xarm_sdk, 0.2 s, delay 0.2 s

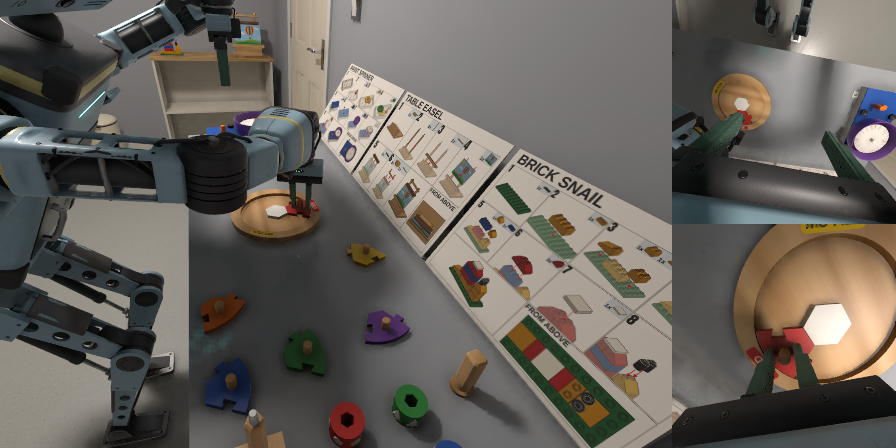R 585 -58 29, 1 0 -100, -95 31 -1, 26. L 431 86 314, 0 0 -100, 0 100 0, 110. Base. Camera 435 -776 488, 27 77 -58, 96 -29 7
right.set_servo_cartesian([584.8, -58.3, 29.1, -179.6, 0.0, -107.8])
right.set_gripper_position(200)
left.set_servo_cartesian([431.3, 86.0, 314.0, -180.0, 0.0, -179.9])
left.set_gripper_position(850)
base.move(0.0, 0.0, 0.0)

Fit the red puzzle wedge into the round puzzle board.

right.set_servo_cartesian([585.3, -59.9, 46.0, -179.6, -0.1, -107.3])
right.set_gripper_position(276)
left.set_servo_cartesian([431.4, 86.0, 314.0, -180.0, 0.0, -179.9])
base.move(0.0, -0.2, 0.0)
